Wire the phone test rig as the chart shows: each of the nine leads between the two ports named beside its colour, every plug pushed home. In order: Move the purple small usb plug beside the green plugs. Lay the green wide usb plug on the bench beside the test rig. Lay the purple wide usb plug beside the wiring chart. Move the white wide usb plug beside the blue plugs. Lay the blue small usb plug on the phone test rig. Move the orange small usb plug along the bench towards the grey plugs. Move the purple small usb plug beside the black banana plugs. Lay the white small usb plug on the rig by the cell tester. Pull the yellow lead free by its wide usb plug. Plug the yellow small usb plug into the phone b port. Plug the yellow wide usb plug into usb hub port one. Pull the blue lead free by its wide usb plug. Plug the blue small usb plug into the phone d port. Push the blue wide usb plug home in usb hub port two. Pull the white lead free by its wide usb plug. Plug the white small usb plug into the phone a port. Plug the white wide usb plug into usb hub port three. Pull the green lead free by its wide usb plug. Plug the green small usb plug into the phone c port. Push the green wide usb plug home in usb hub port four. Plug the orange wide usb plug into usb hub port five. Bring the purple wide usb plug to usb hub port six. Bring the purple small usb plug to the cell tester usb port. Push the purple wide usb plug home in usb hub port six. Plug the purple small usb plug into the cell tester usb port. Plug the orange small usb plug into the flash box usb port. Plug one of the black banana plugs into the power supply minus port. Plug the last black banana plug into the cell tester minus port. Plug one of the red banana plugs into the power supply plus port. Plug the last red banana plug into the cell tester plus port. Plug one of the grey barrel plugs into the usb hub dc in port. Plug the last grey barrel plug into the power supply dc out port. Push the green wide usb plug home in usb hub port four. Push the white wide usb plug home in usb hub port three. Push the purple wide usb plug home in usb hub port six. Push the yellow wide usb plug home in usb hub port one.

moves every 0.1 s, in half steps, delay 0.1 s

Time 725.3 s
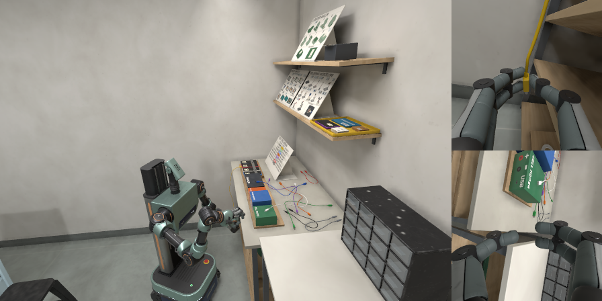C521 R504704515572551547547414523021t500481629i512519631m488519631e434747501 L494864749503506600598482498002t500509645i512491647m488490647e440800687

hold
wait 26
L486486499
L472474500
L463470499
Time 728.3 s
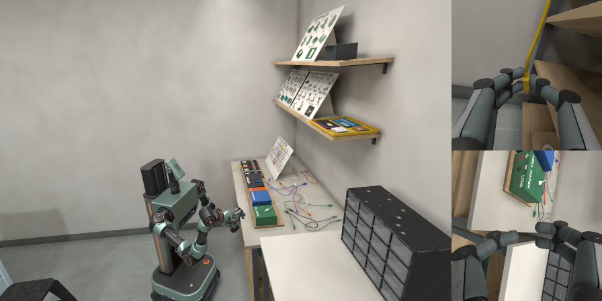C521 R504704515572551547547414523021t500481629i512519631m488519631e434747501 L492862749503506600598482498002t500509645i512491647m488490647e438800688

L463468499
L456460500500506500500
L448452499500510500500
L442446499500512500500
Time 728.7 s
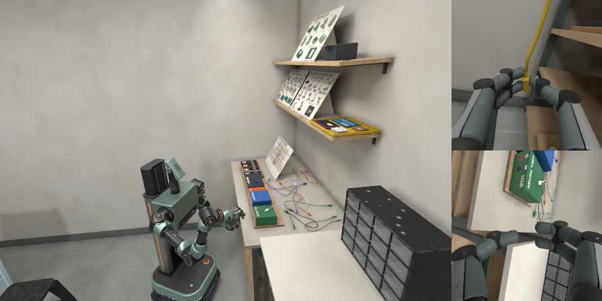C521 R504704515572551547547414523021t500481629i512519631m488519631e434747501 L483855749506507600598483495002t500509645i512491647m488490647e425797697

L442444499502512499500
L442444499502512499500
L448448497500512497500
L470460486498508486500
